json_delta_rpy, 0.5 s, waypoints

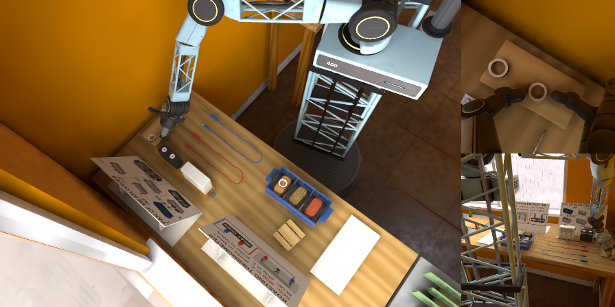R 403 -703 22, 4 -43 -90, -98 -21 6, 44, tips 0 -35 158, 30 124 157, 0 33 161, -30 124 158. Base. Camera 950 11 1526, -33 -22 -92, -43 90 -6

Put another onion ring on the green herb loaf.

{"arm": {"position": {"x": 0.0, "y": -0.2, "z": -2.3}, "rotation": {"roll": -0.1, "pitch": 0.0, "yaw": 0.0}, "grip": 0.25, "thumb": {"thumb_x": 0.0, "thumb_y": 2.0, "thumb_z": 0.0}, "index": {"index_x": 0.0, "index_y": 0.2, "index_z": -0.2}, "middle": {"middle_x": 0.0, "middle_y": -6.0, "middle_z": 0.0}, "ring": {"ring_x": 0.0, "ring_y": 1.8, "ring_z": -1.8}}, "base": {"forward": 0.2, "left": 0.0, "turn_left": 0.0}}
